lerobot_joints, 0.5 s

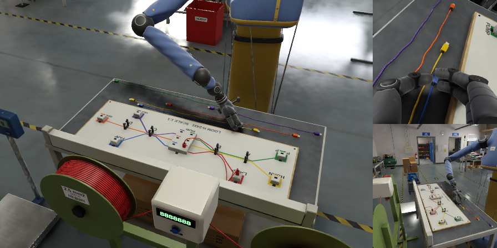R joints 47 50 -87 107 -37 -12 119, 581 -98 17, 8 57 -82, 98 9 15, 5, tips 0 -16 159, 15 8 159, -15 15 161. Torso joints 923. Base. Camera 1975 -197 1184, -76 -10 -64, -13 99 0
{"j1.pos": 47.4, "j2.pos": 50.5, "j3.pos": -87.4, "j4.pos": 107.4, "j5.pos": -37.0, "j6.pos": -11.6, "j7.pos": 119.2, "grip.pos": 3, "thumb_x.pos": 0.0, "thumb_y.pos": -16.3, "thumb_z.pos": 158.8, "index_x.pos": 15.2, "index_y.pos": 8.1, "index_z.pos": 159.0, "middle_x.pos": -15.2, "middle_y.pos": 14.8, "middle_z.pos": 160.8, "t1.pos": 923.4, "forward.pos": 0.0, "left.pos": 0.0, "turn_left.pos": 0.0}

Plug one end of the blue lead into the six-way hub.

{"j1.pos": 47.6, "j2.pos": 50.7, "j3.pos": -87.1, "j4.pos": 108.0, "j5.pos": -37.5, "j6.pos": -11.7, "j7.pos": 119.6, "grip.pos": 0, "thumb_x.pos": 0.0, "thumb_y.pos": -2.7, "thumb_z.pos": 151.3, "index_x.pos": 15.2, "index_y.pos": 0.0, "index_z.pos": 154.8, "middle_x.pos": -15.2, "middle_y.pos": 0.8, "middle_z.pos": 153.5, "t1.pos": 923.5, "forward.pos": 0.0, "left.pos": 0.0, "turn_left.pos": 0.0}
